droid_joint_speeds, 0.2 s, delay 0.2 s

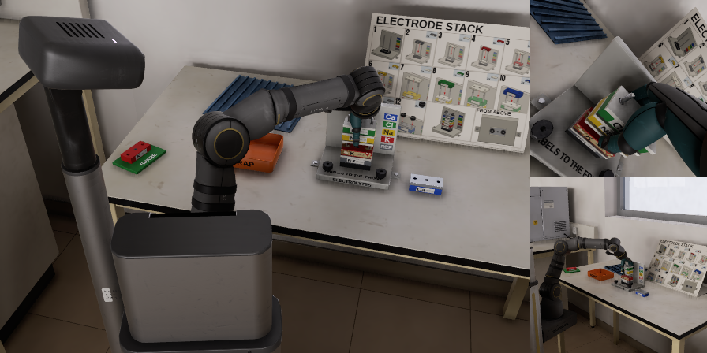R joints -4 19 -71 84 48 67 -57, 392 -328 96, 0 0 -100, 96 -29 0, 35, tips 12 14 104, 18 62 105, 3 62 105. Torso joints 290. Base. Camera -731 -79 843, 79 -2 -61, -4 -100 -1

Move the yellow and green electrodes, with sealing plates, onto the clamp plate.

[0.24, 0.07, 0.07, -0.46, 0.03, 0.35, 0.18, 0.75, 0.000, 0.000, 0.000, 0.000, 0.000, 0.000, 0.000, 0.000, 0.000, 0.000, 0.000, 0.000, 0.00]
